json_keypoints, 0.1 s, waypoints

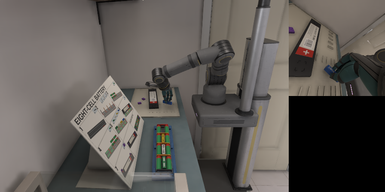R 346 76 913, 0 0 -100, -53 -85 0, 7, tips 13 30 104, 18 49 106, 3 50 105. Base. Camera 373 1068 1389, 10 -91 -41, -100 -8 -6
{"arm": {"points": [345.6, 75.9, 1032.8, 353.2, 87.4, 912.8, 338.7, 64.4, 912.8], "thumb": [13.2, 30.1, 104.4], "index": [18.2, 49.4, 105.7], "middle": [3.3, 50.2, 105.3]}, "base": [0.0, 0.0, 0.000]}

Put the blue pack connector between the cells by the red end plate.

{"arm": {"points": [345.8, 76.2, 1043.0, 351.3, 84.6, 923.0, 340.6, 67.7, 923.0], "thumb": [14.1, 40.5, 101.0], "index": [17.5, 42.5, 103.3], "middle": [3.5, 47.0, 103.9]}, "base": [0.6, 0.0, 0.000]}
